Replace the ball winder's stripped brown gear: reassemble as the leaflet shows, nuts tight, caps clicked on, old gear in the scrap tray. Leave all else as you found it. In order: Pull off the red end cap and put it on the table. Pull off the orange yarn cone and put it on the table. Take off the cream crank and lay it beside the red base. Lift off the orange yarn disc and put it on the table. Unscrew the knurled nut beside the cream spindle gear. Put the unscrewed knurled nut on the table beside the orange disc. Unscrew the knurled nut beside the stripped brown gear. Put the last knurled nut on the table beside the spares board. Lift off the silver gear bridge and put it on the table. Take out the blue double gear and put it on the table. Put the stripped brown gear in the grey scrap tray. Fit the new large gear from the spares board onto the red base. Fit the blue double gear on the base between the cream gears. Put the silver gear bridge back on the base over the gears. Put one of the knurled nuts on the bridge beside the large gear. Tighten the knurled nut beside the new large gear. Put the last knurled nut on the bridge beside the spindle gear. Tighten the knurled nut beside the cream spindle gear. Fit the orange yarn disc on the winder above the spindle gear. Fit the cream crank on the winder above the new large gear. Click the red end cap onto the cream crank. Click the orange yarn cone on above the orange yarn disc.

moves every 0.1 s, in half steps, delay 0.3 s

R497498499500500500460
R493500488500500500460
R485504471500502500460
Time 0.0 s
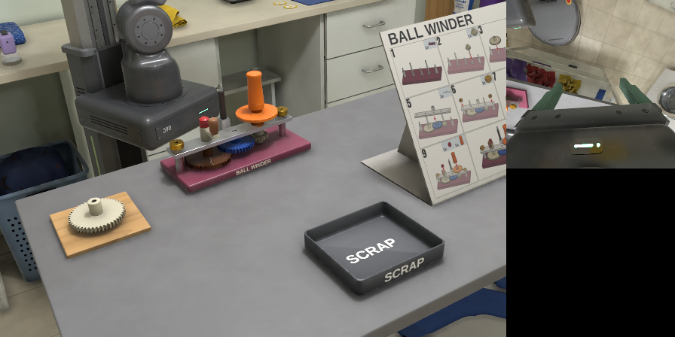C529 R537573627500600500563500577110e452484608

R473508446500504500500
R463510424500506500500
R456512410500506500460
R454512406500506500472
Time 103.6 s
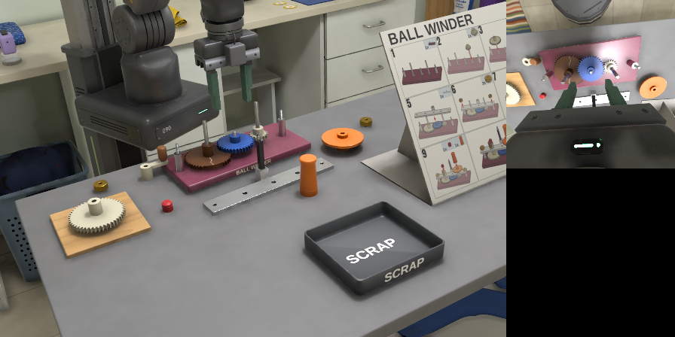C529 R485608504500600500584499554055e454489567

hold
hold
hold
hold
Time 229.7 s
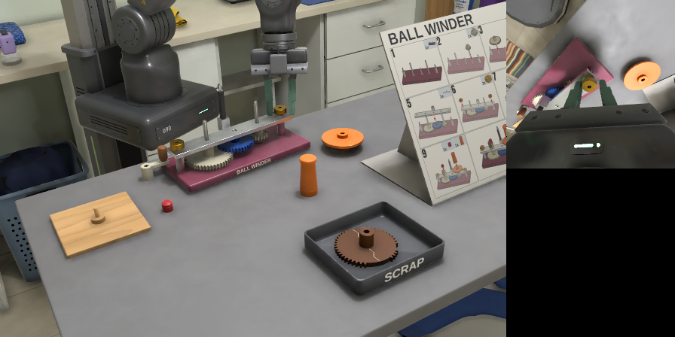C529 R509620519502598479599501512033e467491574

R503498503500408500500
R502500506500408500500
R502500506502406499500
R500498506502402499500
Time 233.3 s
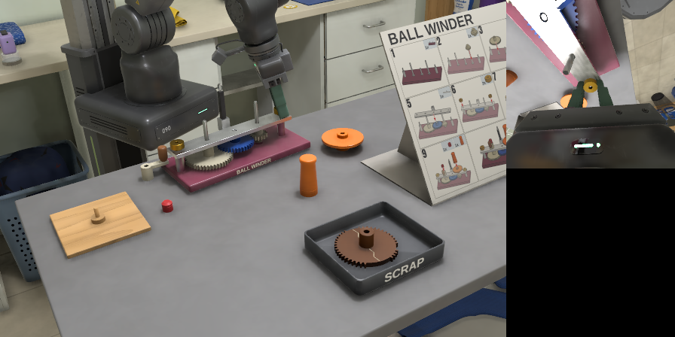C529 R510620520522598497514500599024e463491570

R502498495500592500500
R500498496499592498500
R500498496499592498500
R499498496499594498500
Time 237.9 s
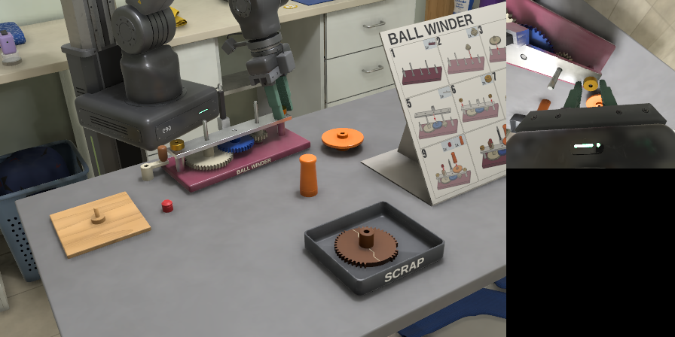C529 R510620519520597491541500591033e463490572

hold
R499498503500500500467
hold
hold
R498500501
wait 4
R500500500500506500500
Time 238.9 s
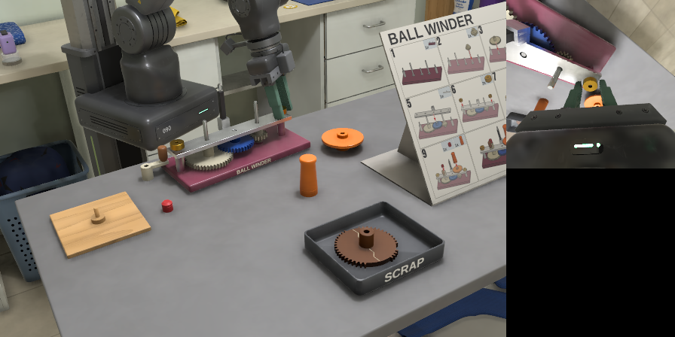C529 R510620519520597491541500591030e463490572

R497500499500540500500
R497500497500574500500
R497500497500588500500
R495500498500592500500
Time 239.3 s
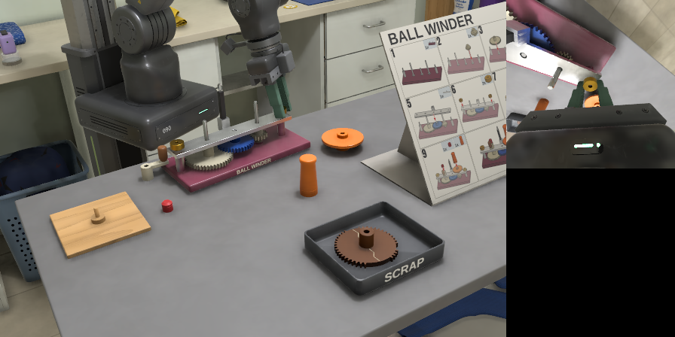C529 R510620519519597488553500585024e464490573

R496500500500594500500
R496500500500596500500
R496500501500596500500
R496500501500596500500
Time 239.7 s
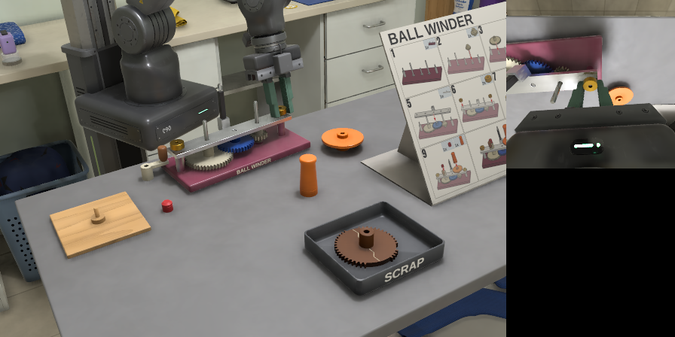C529 R509620518509598480592500540024e466491574

R497500503500598500500
R497500503500598500500
R498500505498596501500
R498500505498596501500
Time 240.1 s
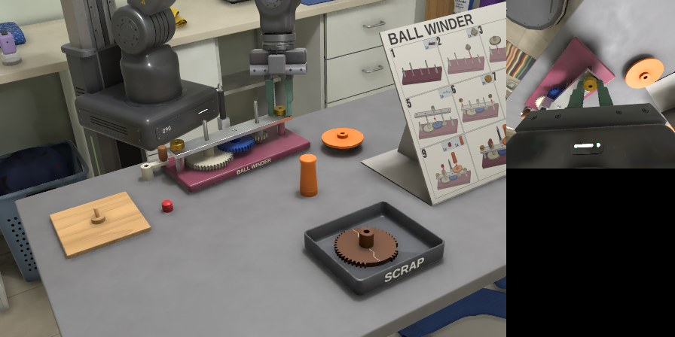C529 R507620518491598480592500460024e471493573

R500500504500596500500
R502500506499592498500
R501500504498576501500
R503500503498556501500
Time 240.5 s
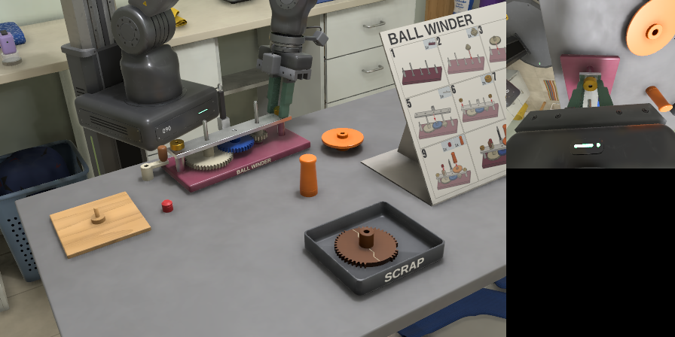C529 R507620519480597489550501413024e475496570

R503500501500532500500
R504500500499512498500
hold
hold
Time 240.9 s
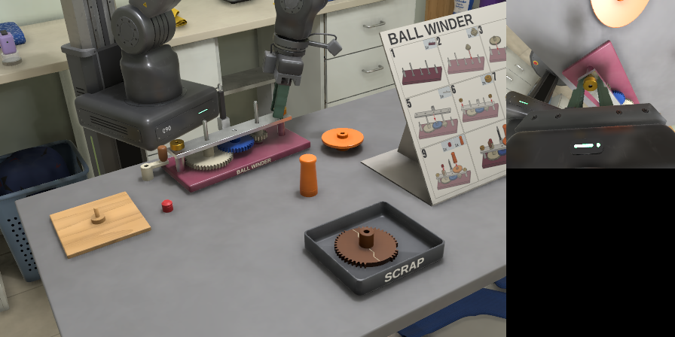C529 R506620520477597500500500400024e476497568

hold
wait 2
R503500501499546498500
R501500504497584499500
R501500504498562501500
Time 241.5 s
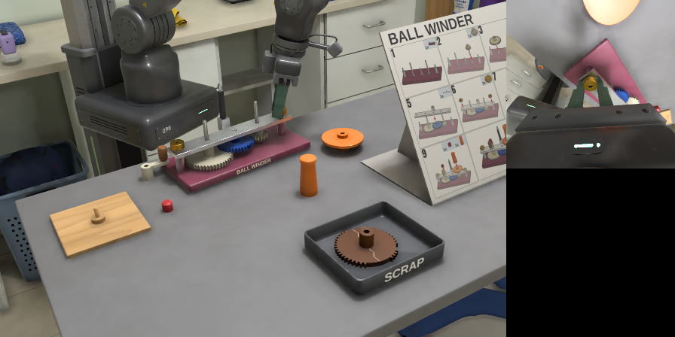C529 R506620520477597501498500400024e476497568

hold
hold
R500500500499502498500
hold
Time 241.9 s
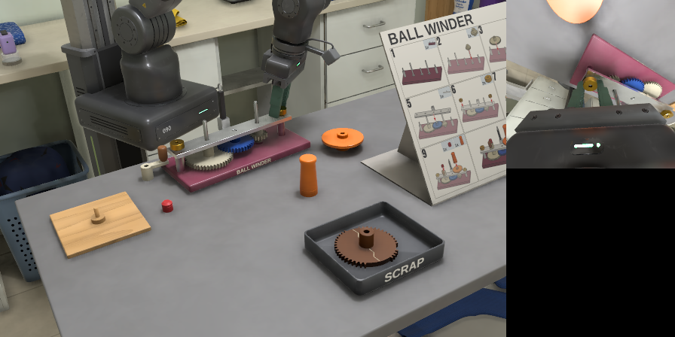C529 R506620521479597509459500409024e476498566

hold
R500500500500502500510
R500500500500502500509
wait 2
R497500499499494498500
R497500497499456498500
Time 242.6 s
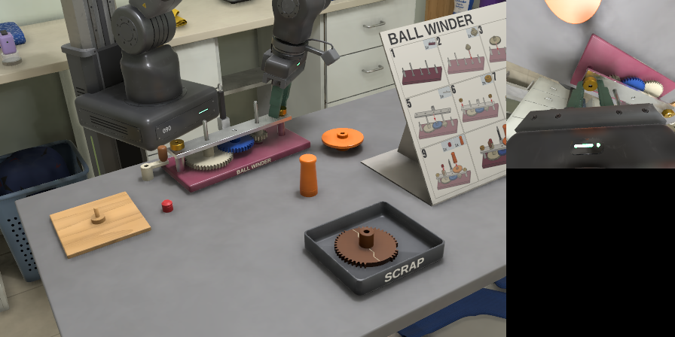C529 R507620521479597510458500409033e476498566

R497500497500418500500
R499500496500400500500
R500500496500404500500
R501500497500440500500
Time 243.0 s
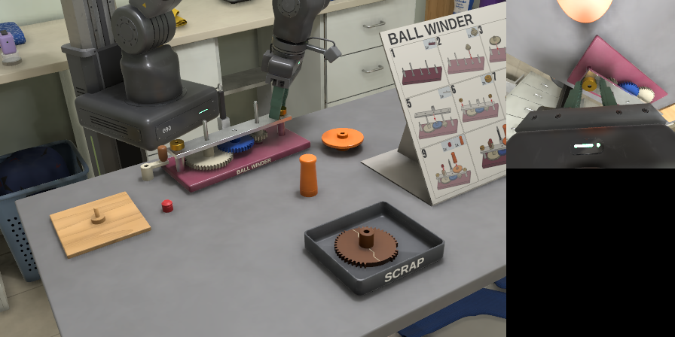C529 R506620520477597500499500400033e476497567

hold
hold
hold
R498500501500500500467
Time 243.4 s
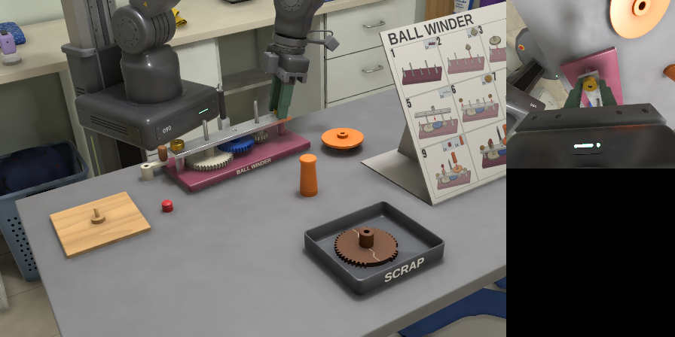C529 R507620519479597492535500406033e475496570

hold
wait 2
R498500501
hold
hold
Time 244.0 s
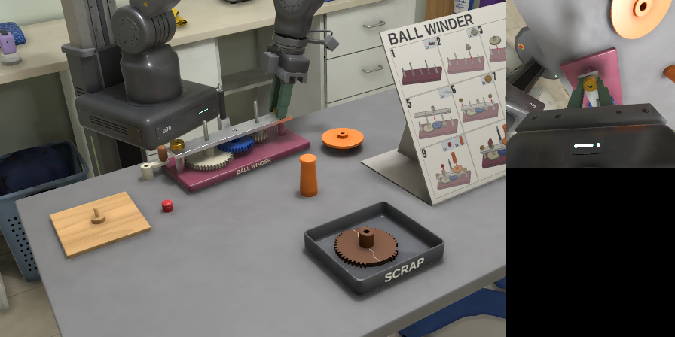C529 R507620520479597492535500406024e475496570

R498500501499502498500
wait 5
R497500503500548500500
R498500505500586500500
R497500503500564500500
R498500501
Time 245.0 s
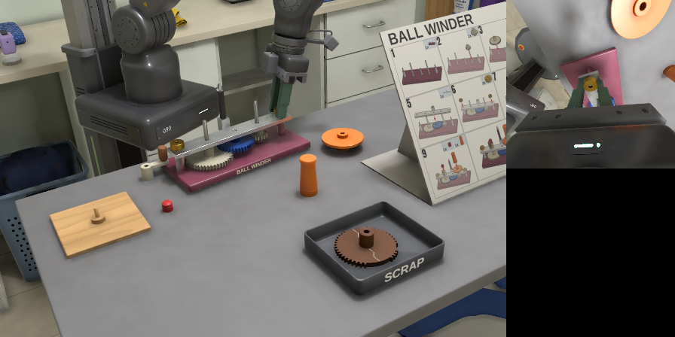C529 R507620520479597493530500405024e475496569

hold
hold
R498500501500506500518
hold
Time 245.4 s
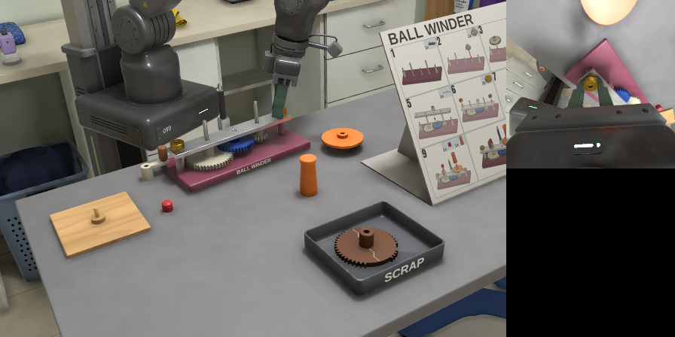C529 R506620520477597501495500400024e476497568

hold
hold
R498490501
R498474501
R500460500499496498500
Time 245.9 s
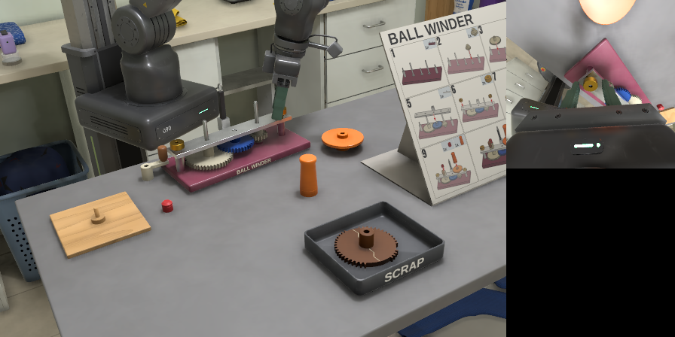C529 R506620520477597502493500400042e476497568

R506456498499486498500
R515466494499470498500
R526486490500448496500
R536500487502428493500
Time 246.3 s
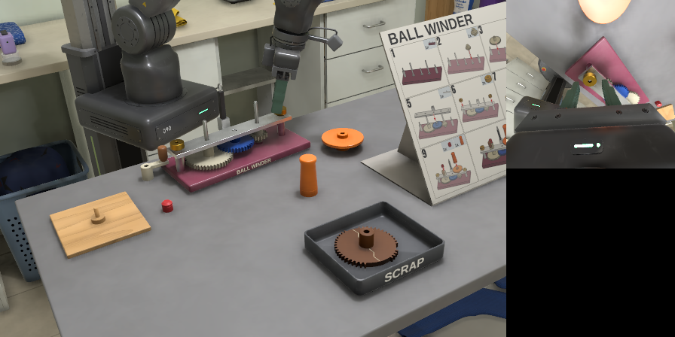C529 R507613520478598500498500400042e472494570

R542508486504416492500
R546510485505412492500
R548510484505410492500
R546510485506408493500
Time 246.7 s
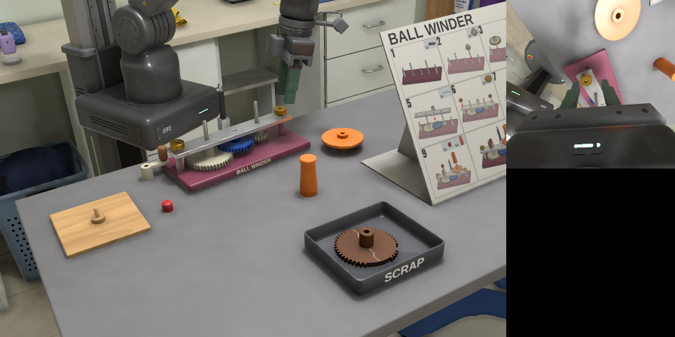C529 R515612517485599492547500412042e473495571

R544510488509408495500
R544512488509410496500
R544512488509410496500
R543514490510410498500
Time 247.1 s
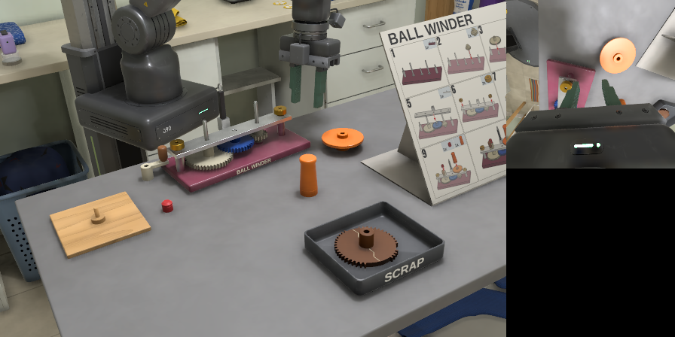C529 R525614513496600491593501462042e477497569

R540514492509412501500
R533518492507426502500
R523526493504450500500
R512530498503472501500
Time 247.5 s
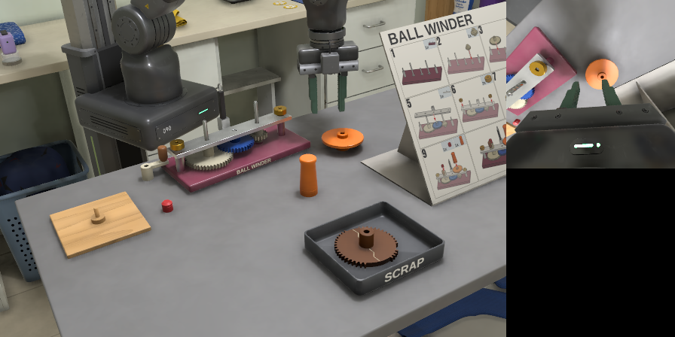C529 R535618511500600498596500529042e483502564

R503528501500488500500
R498522501500496500500
R498514501
R500506500
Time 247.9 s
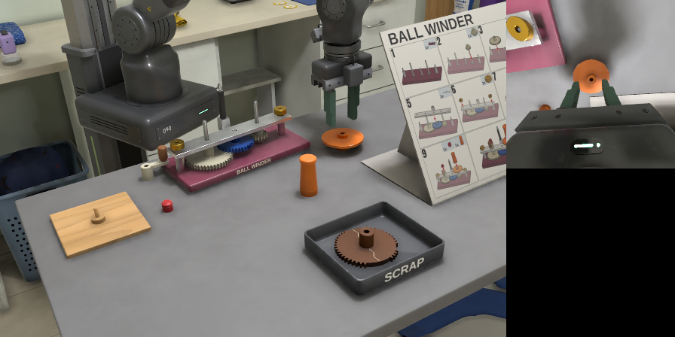C529 R539624510500600500585500553042e488507561

hold
hold
hold
R498500501
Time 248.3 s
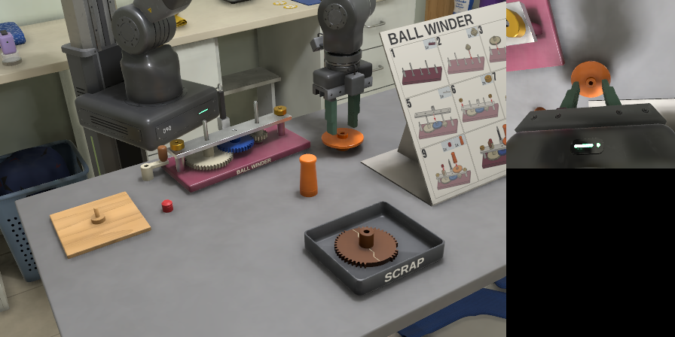C529 R539626510500600500585500553042e489508560

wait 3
R498508501
R498516501
R498514501
R498508501
hold
hold
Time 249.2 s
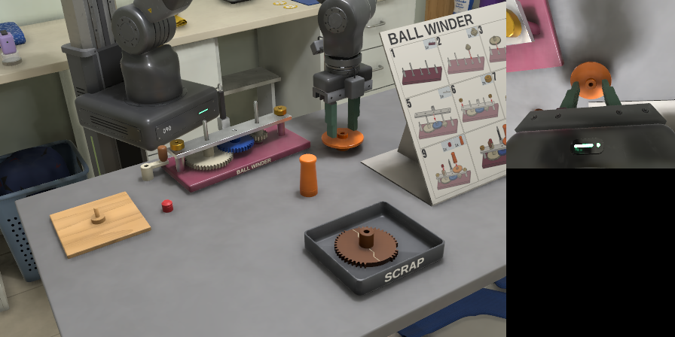C529 R539629510500600500585500553042e490509560

hold
R499498503499498498460
R499500503499498498460
R498500501500500500460
hold
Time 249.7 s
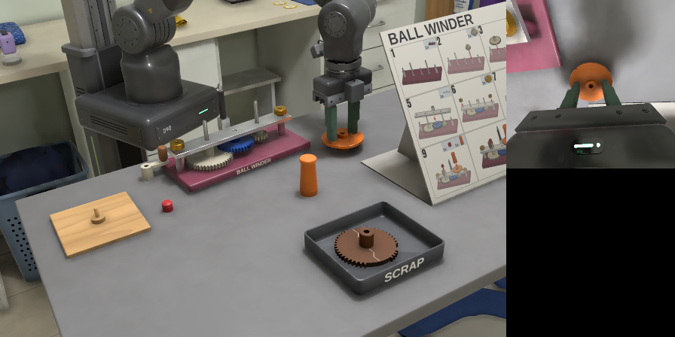C529 R539630510500600500585500553042e490509560

R498498501500500500478
hold
R496488501
R494468500
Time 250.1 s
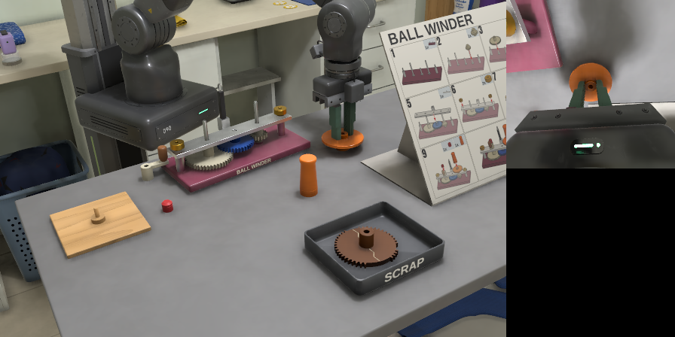C529 R539630510500600500584500554021e490509560

R477450502
R452438503
R429432505
R416432504
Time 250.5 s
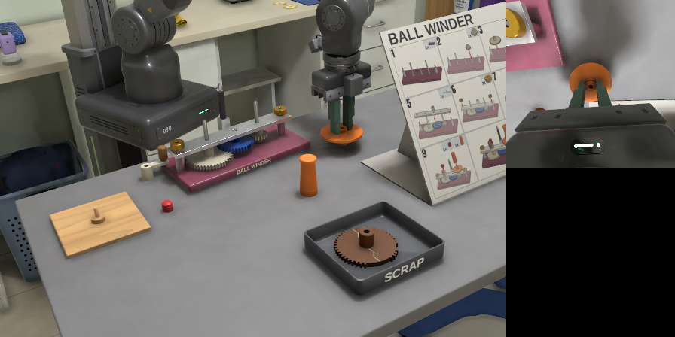C529 R535622510500600500584500554021e486506561

R410434506
R408438505501498502500
R408442505
R410444506
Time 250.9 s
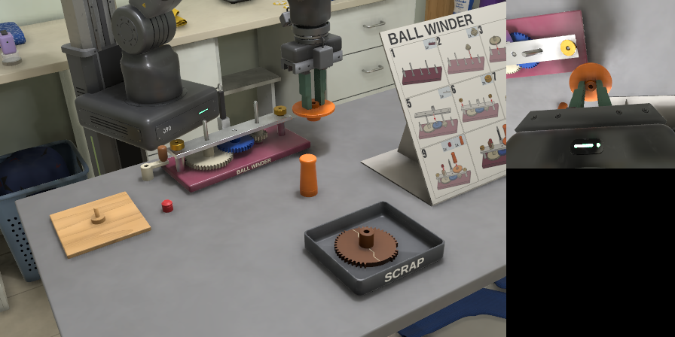C529 R517607511501600500584499554021e471495567

R423456505
R442476505
R465498503
R484516502
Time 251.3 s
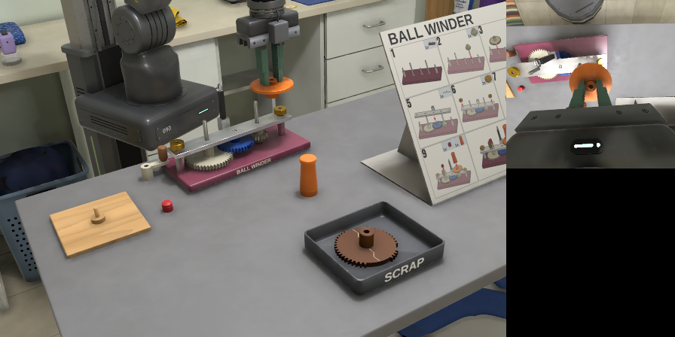C529 R501598512501600500584499554021e455487575

R494524500500498500500
R498518501
hold
R499502503
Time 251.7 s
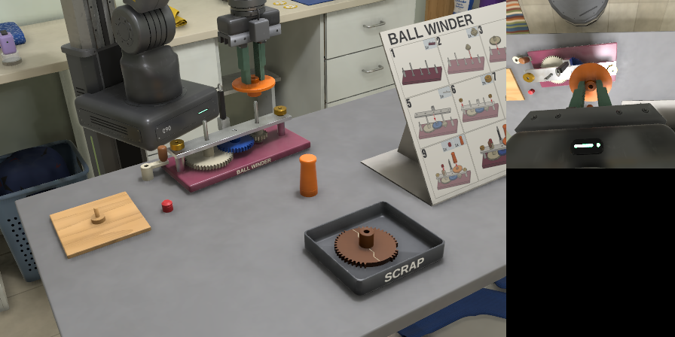C529 R496600512500600500584500555021e454487575

hold
hold
hold
hold
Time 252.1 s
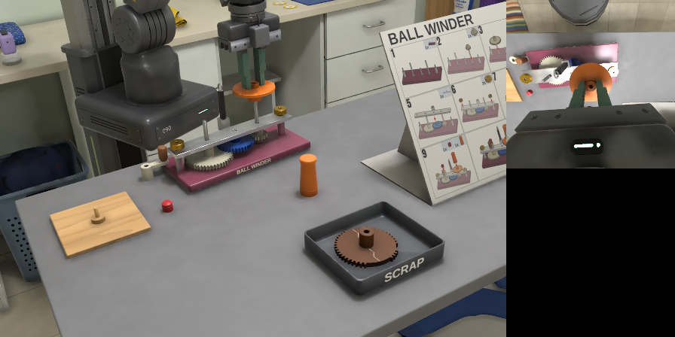C529 R496601512500600500583500555021e454487574

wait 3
R501500502
R501504502
R501508502
R501510502
R499510503
R498510501
R498510501
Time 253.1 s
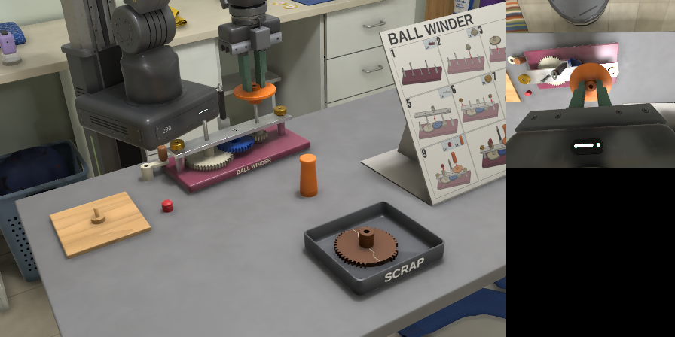C529 R496603512500600500583500555021e455488573

R499510503
R499510503498500501500
R498510501
R498510501
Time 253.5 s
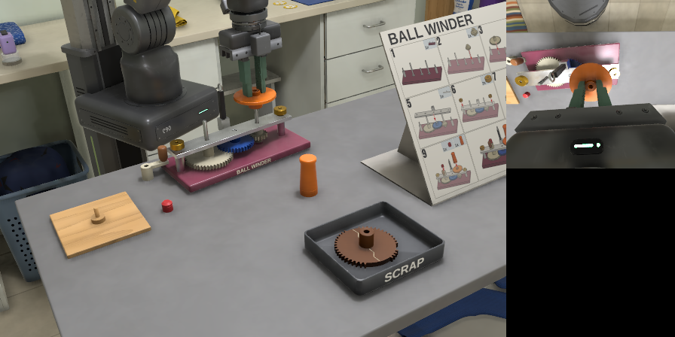C529 R496606512500600500583500555021e456488572

R498510501
R499510503
R499510503
R499508503
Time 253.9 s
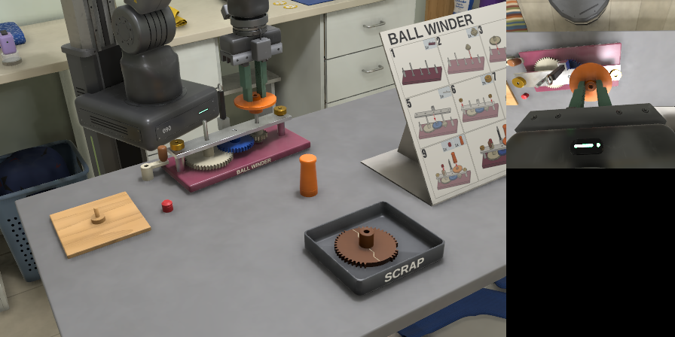C529 R496608512500600500583500555021e458489571

R498508501
R498510501
R498510501
R499510503
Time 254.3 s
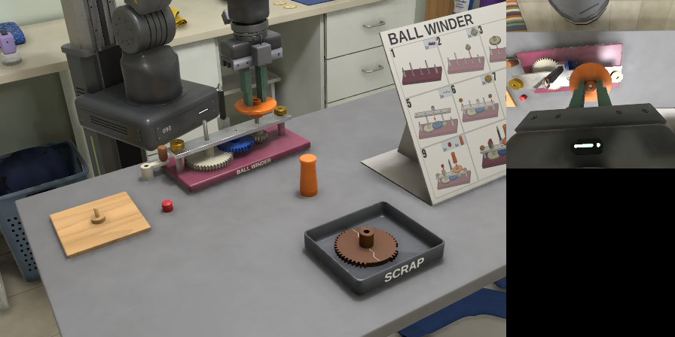C529 R496610512500600499583500555021e459489570

R499510503
R498508501
hold
hold
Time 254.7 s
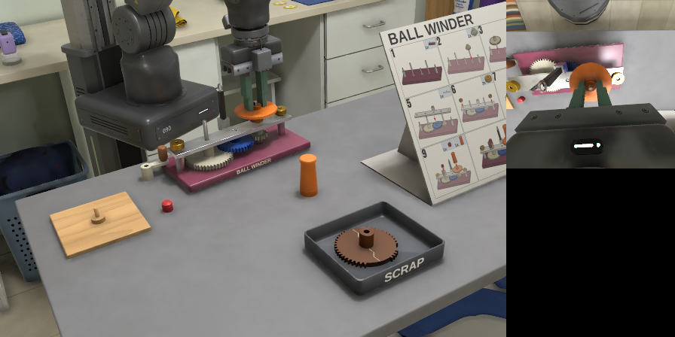C529 R496613512500600499583500555021e460490569

hold
R499498503500500500521
hold
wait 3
R500500500
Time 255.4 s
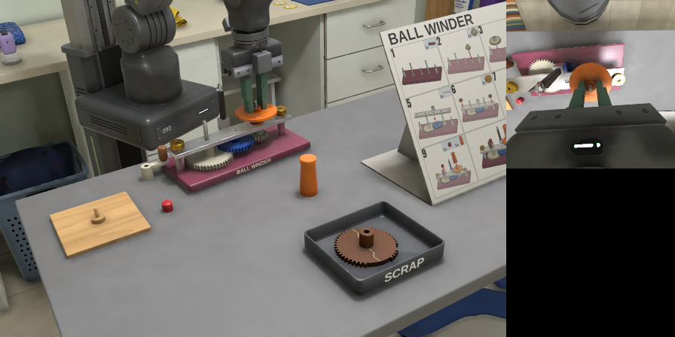C529 R496614512500600500583500555040e460490569

R498492501
R496476500500498500500
R489454498500492500500
R476434492500480500500
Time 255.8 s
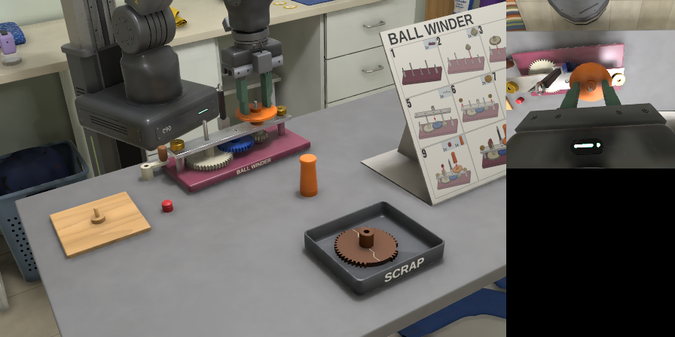C529 R496612512500600500583500555042e460490569

R463424486500470500500
R455432483501464502500
R445450478501456502500
R430476473501442502500
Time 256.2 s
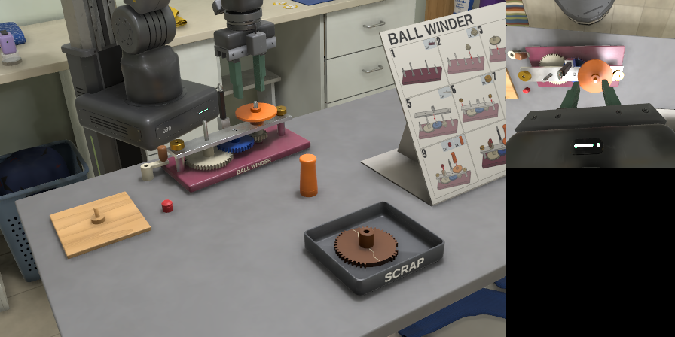C529 R491600510500600500575500566042e452487574

R417498467501432502500
R411518463501428502500
R411532463499428503500
R416546465499430503500
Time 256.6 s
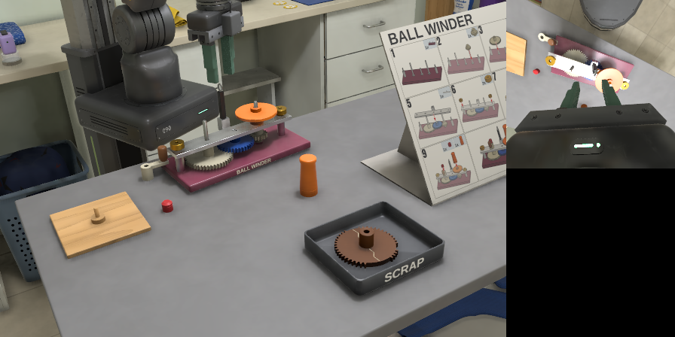C529 R474594503499600500535500594042e445485576

R419554466499432503500
R420558468499432503500
R425556470499436503500
R436550473499448503500
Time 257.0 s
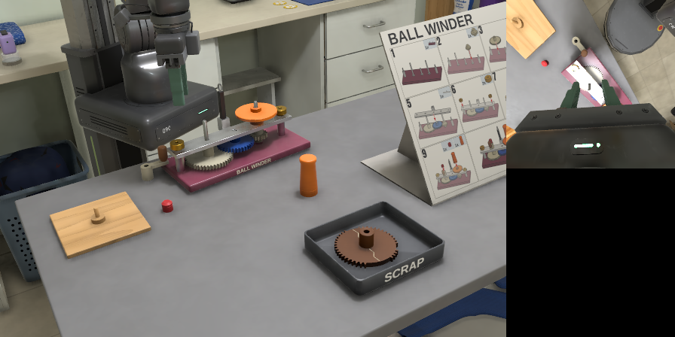C529 R458603496499600500489500599042e443487568

R452542480499460503500
R472532489499476503500
R487524499498488501500
R496514500
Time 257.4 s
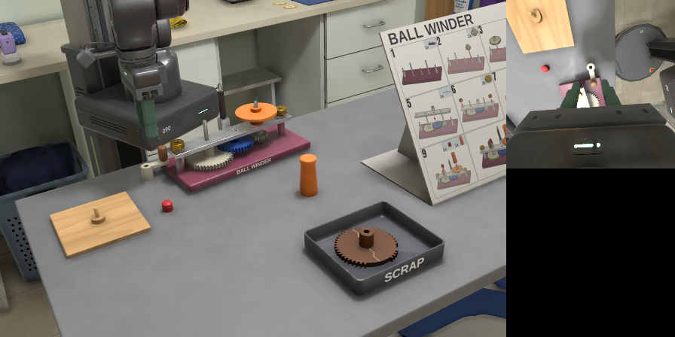C529 R444614490498600499450500587042e442490557

R498508501498498501500
hold
hold
hold
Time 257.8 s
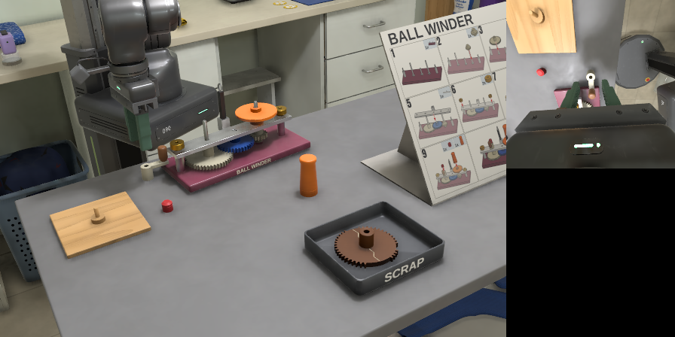C529 R442618490498600498445500584042e442492554

hold
hold
R501498504
R503498503
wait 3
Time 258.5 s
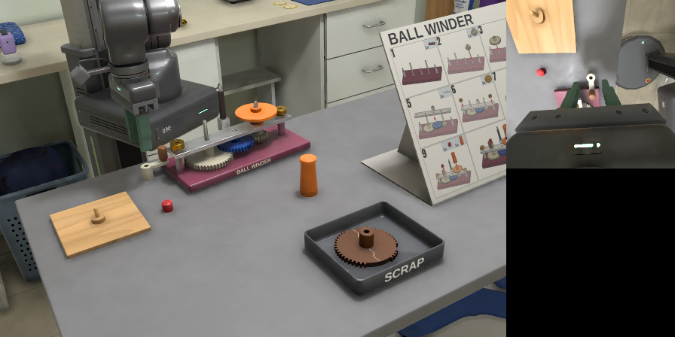C529 R442618490498600498445500584042e442492554

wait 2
R501516504
R501536504500502500500
R501552504
R499558503
R501546502500500500500
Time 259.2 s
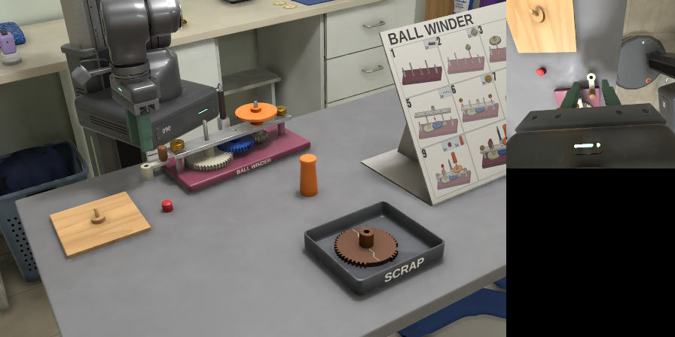C529 R442622490498600498446500584042e443493552

R501530502
R499516503
R499508503
R501504502
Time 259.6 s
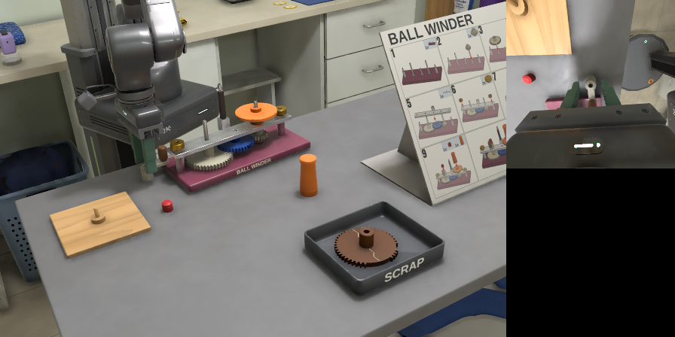C529 R442632490498600498446500584042e445498544

hold
hold
hold
R499498503500500500460
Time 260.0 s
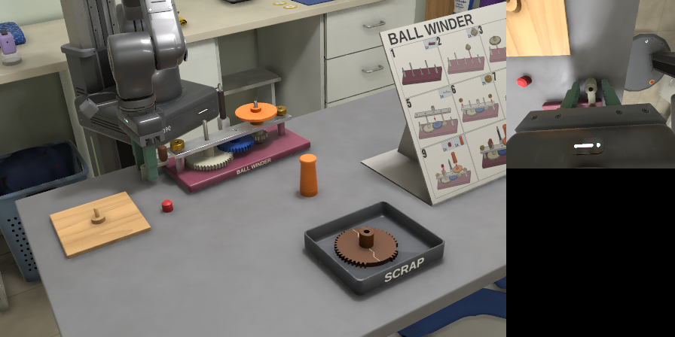C529 R442634490498600498446500584042e445498543

R499498503500500500460
R499498503500500500460
hold
R501498502500500500464
hold
R501490504
R501472504500504500500
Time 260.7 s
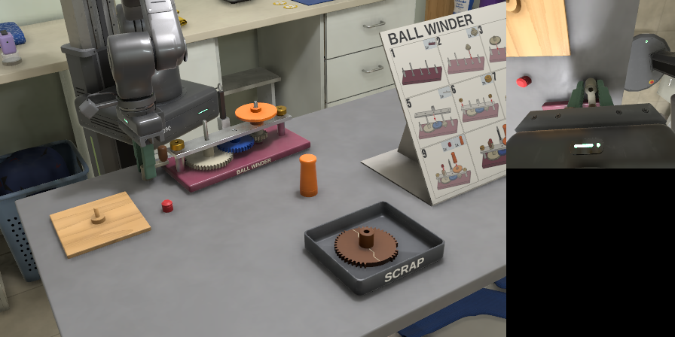C529 R442634490498600498446500584021e445498543

R508448505500512500500
R517426506500526500500
R527416509500540500500
R534418511499552498500
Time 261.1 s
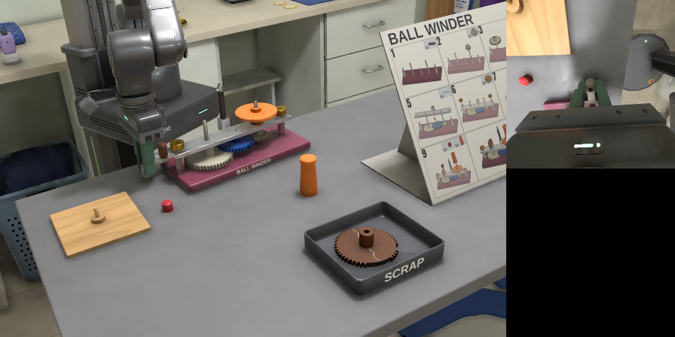C529 R443628490497600499450500586021e444495547

R545432513501566497500
R554450514501580497500
R559464514501588497500
R561468515499592498500
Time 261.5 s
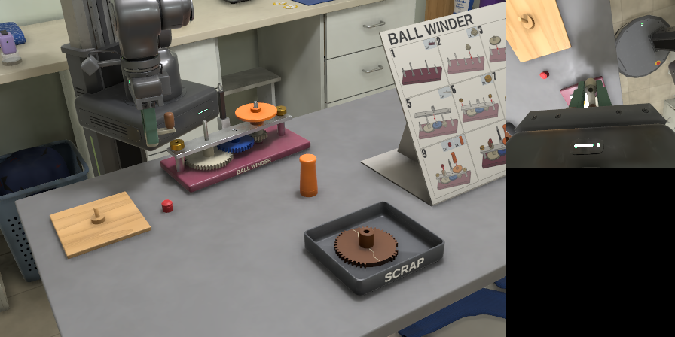C529 R451611492498600499487501599021e443489560

R559472516499590498500
R557472515499586498500
R547482512501572497500
R533500509499552498500
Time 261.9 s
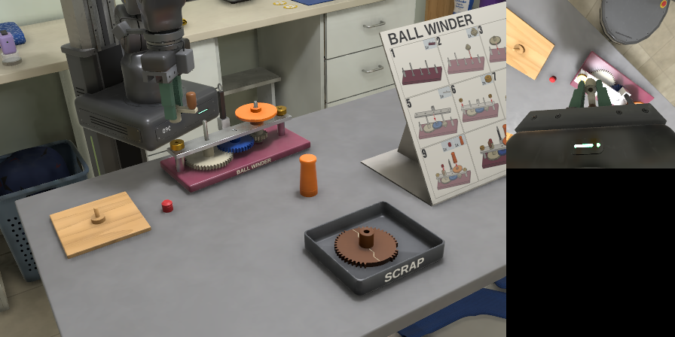C529 R464604495499600500552501585021e446488566

R519516506499532498500
R510524503499514498500
R503522501
R499516503500502500500
